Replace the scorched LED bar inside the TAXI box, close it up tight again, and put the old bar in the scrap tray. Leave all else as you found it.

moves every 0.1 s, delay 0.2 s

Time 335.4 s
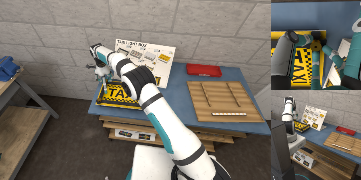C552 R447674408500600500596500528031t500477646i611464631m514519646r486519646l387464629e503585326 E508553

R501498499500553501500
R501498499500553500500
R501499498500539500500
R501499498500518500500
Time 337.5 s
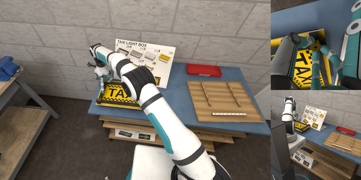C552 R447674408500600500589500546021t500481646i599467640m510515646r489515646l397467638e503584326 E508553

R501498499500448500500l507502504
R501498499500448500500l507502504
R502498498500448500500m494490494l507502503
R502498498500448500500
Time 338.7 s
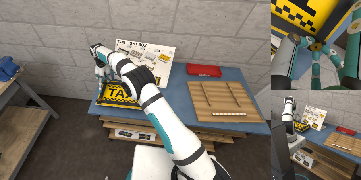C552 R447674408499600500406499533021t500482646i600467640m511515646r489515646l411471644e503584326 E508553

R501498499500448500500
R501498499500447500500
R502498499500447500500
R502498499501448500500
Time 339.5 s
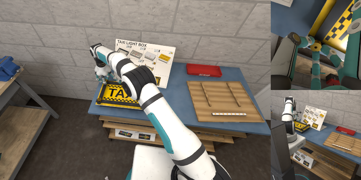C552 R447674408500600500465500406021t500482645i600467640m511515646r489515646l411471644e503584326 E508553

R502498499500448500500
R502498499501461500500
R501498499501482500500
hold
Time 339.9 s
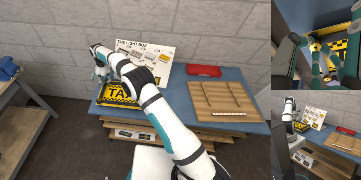C552 R447674408500600500534500406021t500482645i600467640m511515646r489515646l411471644e503584326 E508553

hold
R501498499500502501500t500507496m495493496r505495496l500500501
R501498499500507501500t500502499m499498499r502498499l500500501
R501498499500524500500t500499500m500501500r499500500l501500500
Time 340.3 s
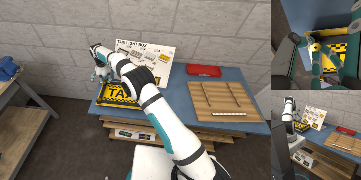C552 R447674408500600500536501407021t500482646i600467640m511515646r489515646l410471644e503584326 E508553

R501498499500543500500r499500500l501500500
R500499499500552500500t500499500m500501500r499500500
R501499499500553500500t500499500
R501499499500553500500t500497500i502499498m502503499r499501499l495499498
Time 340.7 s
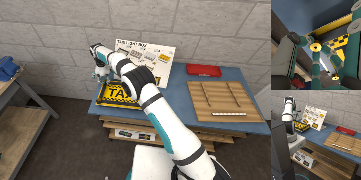C552 R447674408500600501484500401025t500480646i600467640m512516647r488517646l411471645e503584326 E508553

R501498499500554501500t500498500r498502499
R501499498500554501500l496499498
R501499498500553500500i503499498r499501500l495498497
R501499498499553500500t500499501i507498495m500500501r500500501l488496493
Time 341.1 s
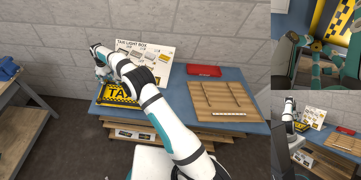C552 R447674408499600501418500442030t500478646i602466638m514519646r486518645l407470643e503584326 E508553

R501499499500554500500i508498494m500500501r500500501l486495490
R501498499500554500500t500499501i507498494l488496491
R501498498500553501500t500499500l492497493
R501498498500553501500i503499497r500501500l494498495
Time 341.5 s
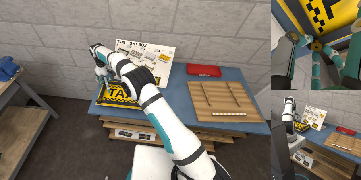C552 R447674408500600500402500518031t500477647i610464632m514519647r486519646l393465634e503585326 E508553

R501498499500553500500
R501499499500553500500
R501499499500554501500i502500498
R501499498500554501500i503499497
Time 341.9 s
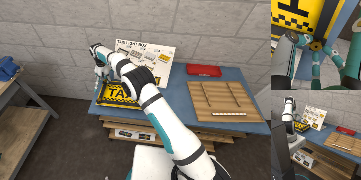C552 R447674408500600501443500582032t500476647i611464631m514519647r486520646l388463629e503585326 E508553

R501498498500553500500
R501499499500553500500
R501499499500553501500
R501499499500553501500
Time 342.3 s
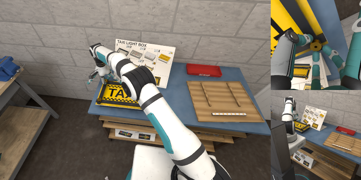C552 R447674408500600501519499598032t500476647i611464631m514519647r486520646l387463629e503585326 E508553

R501498498500554501500
R501498498500554500500
R501498499500553500500
R501499499500553500500
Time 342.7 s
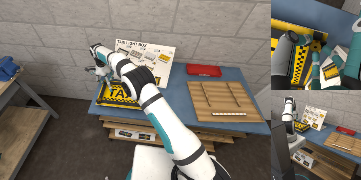C552 R447674408500600501584500555032t500476647i612463630m514519647r486520646l387463629e503584326 E508553

R501499499500553501500
R501499498500553501500
R501498498500554500500
R501498499500554500500
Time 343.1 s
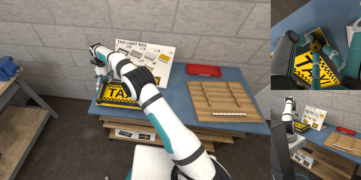C552 R447674408499600500598501480032t500476647i612463630m514519647r486520646l387463629e503585326 E508553

R501499499500539500500
R502499498500518500500
hold
hold
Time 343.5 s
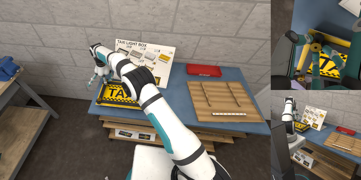C552 R447674408500600500572500431032t500476647i612463630m514519647r486520646l387463629e503585326 E508553

Ri501500499
Rt500504500m498497500r502497500
R501499499500499500500t500505500m497496500r503496500
R501499499500498500500t500505500m497496500r503496500
R501498499500496500500t500504500m497496500r503496500
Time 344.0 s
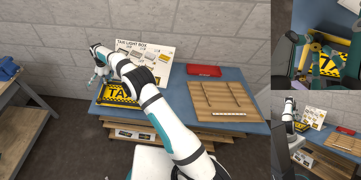C552 R447674408500600500572500431029t500478647i611464631m513518647r487519647l387463629e503585326 E508553

R501498498500490500500t500502499m498498499r501498499
R501499498500482501500t500507496i500501500m496494496r504494496l504502504
R501499499500468501500t500512493i497501503m494491494r507491494l506502505
R501498499501455500500t500512493i494502505m494491494r507492494l506502505
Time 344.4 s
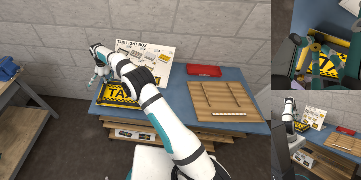C552 R447674408500600500579500439023t500481647i610464632m511516647r488516647l388463629e503585326 E508553

R501498498501449500500t500513493i494502505r508491494l506502505
R501498498500448500500i495502504m494491495l506502505
R501498499500448500500i496501503l506502505
R501498499501448500500i497501502r507491495l506502504
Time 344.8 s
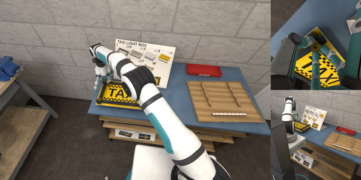C552 R447674408499600500600501500021t500482646i604467637m511514646r489515646l395466636e503585326 E508553

R501498498501447500500l506502504
R502498498500447500500
R502498499500448500500i497501502m493492494r507491494l505502503
R502498499500448500500
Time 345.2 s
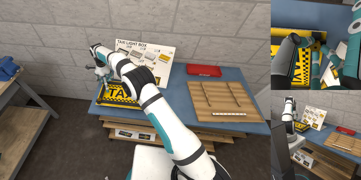C552 R447674408499600501571500570021t500482646i600468640m511514646r489515646l402468641e503584326 E508553

R502498499501448500500
R502498499501448500500i498500501l503501501
R502498499501448499500
R502498499500448499500l503501501
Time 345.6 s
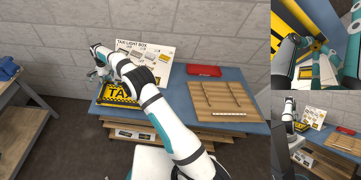C552 R447674408499600500502500600020t500482646i598469642m511514646r489515646l406470643e503584326 E508553

R501498499500448500500i499501501l503501501
R501498500500448500500
R502498500501447500500
R501498500501447500500i501499499
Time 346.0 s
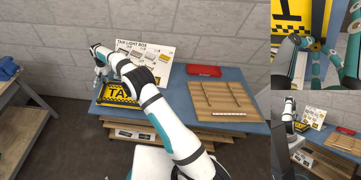C552 R447674408499600500432500573021t500482646i596469642m511514646r489515646l410471645e503585326 E508553

R501497500501448500500
R501498500501448500500
R501498500501448500500i499500500m492492495
R501497500500448500500
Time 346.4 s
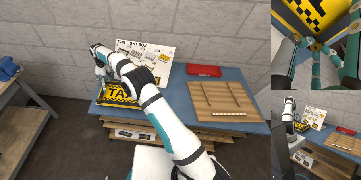C552 R447674408500600500400500504021t500482646i597468642m511515646r490515646l411471645e503584326 E508553

R501498500500448500500i498501501
R501498499501448500500t500512494i497502502m492491494
R501498499501448500500
R500498499501447500500
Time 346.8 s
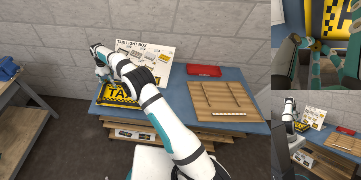C552 R447674408500600500426499433021t500483646i595469643m511515647r490516646l411471645e503585326 E508553

R500498499501447500500
R500498499501448500500
R501498499500448500500
R501498499500461500500
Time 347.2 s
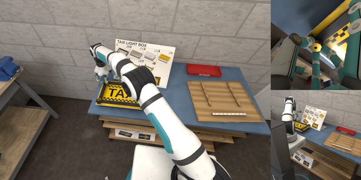C552 R447674408500600500494500400021t500483646i593471644m511515646r489516646l411471645e503584326 E508553

R501498499500482500500
hold
hold
R500498498500502500500t500508496m495493496r506493496
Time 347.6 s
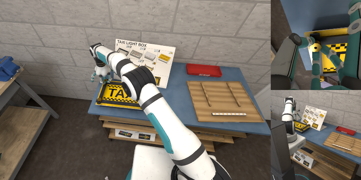C552 R447674408500600500538500407021t500483646i592471644m511515646r489516646l411471645e503585326 E508553

R500498498500507500500t500502499m498498499r502498499
R500498498500525501500t500499500m500501500r499500500
R500499498500543501500r499500500
R501499499500552500500m500501500r498500500
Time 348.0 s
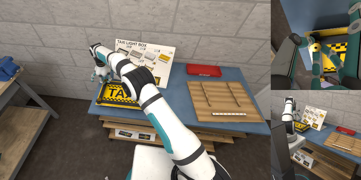C552 R447674408500600500530500404022t500482646i592471644m512516647r489517647l411471645e503585326 E508553

R501499499500554500500t500499500r499501500
R501499498500554500500t500497499i501500499m501502499r498503500l498499499
R501499498500553500500t500496499m501503499
R501499499500553500500m501502500
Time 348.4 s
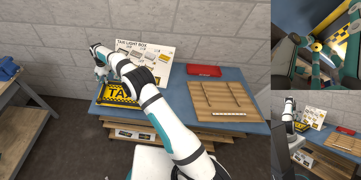C552 R447674408499600500455500410026t500480647i592471644m513517647r487517647l411471645e503585326 E508553

R501499499500554500500t500499500i507497496m501501500l492498496
R502498499500554500500t500499501i512496492l488496493
R501498498500553501500i513495491l487496492
R501498498500553501500i512496491l488496492
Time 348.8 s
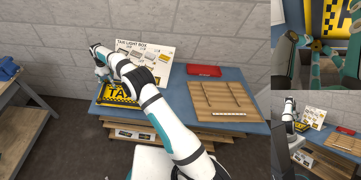C552 R447674408500600500405500469031t500477646i597469642m514519646r486519647l405470642e503585326 E508553

R501499499500554500500i509497493l490497493
R501499499499554500500l493498494
R501499498500553501500i503499497l496499496
R502498498500553501500l497499497
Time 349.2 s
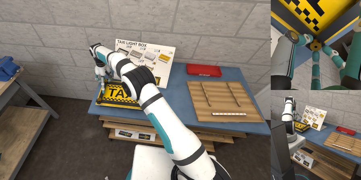C552 R447674408500600501411500546032t500476647i611464631m514519646r486519647l390465632e503585326 E508553

R501498499500554500500l498499498
R501499499500554500500i502499498
R501499499500553500500l497499496
R501498498500553501500
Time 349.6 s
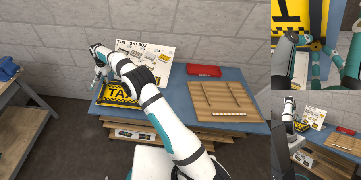C552 R447674408500600501471499596032t500476647i611464631m514519646r486519647l390465632e503585326 E508553

R501499498500554501500i501500499
R501499499500554501500
R501499499500553500500
R501498499500553500500l496498496
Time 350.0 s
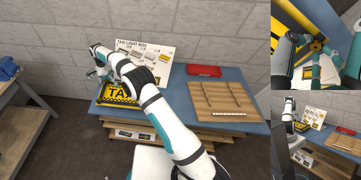C552 R447674408500600501548500588032t500476647i612464630m514519646r486519647l391465632e503584326 E508553

R501498498500553500500i502499498
R501498498500554501500
R501499499500554501500
R501499499500553500500i500500499
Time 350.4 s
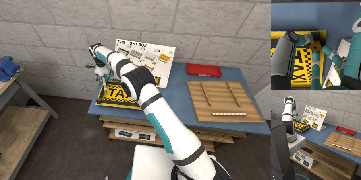C552 R447674408500600500596500528032t500476647i612464630m514519646r486519647l389464631e503584326 E508553

R501499499500553500500
R501498498500553500500i501500499
R501498498500540501500i502499498
R501499498500519500500
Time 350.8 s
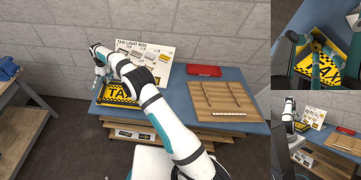C552 R447674408500600500587500451032t500476647i610464632m514519646r486519647l389463630e503585326 E508553

Ri503499497
R501499499
Ri502499498l499500499
Rt500504500m498497500r502497500
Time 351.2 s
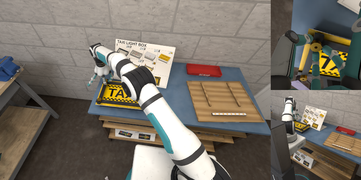C552 R447674408500600500571500430032t500476647i611464631m514519646r486519647l389463630e503585326 E508553

R501498498500499501500t500505500r503496500
R501498498500498501500t500505500m497496500r503496500
R501498499500497500500t500505500i501500499m497496500r503496500
R501499499500493500500t500501499m499499499r501499499
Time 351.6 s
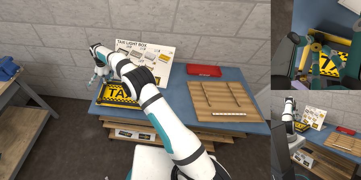C552 R447674408499600500572501431025t500480647i612463630m512517647r488516647l390464632e503584326 E508553

R501499499501486500500t500506497i499500500m497496497r504495497l499500499
R501499499501474500500t500510494i497501503m495492495r506492494l502501502
R501499499500459500500t500512493i494502505m494490494r508491494l505502504
R501499499500450500500i494502505l506502505
